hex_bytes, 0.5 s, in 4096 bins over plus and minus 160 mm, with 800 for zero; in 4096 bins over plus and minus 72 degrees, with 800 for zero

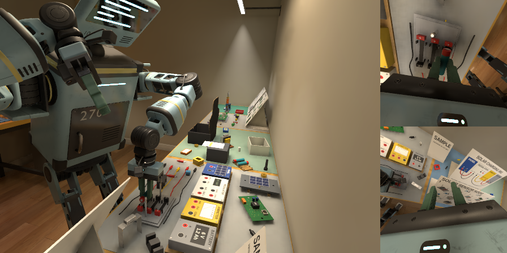R -184 99 455, 52 79 -34, 18 -49 -85, 36. L -133 448 655, 0 100 0, -96 0 28, 17. Base. Camera 505, 1 29 96, 100 -5 0

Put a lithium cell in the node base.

800800800800800800AC97D982F8C88037E47FFFFB800800800
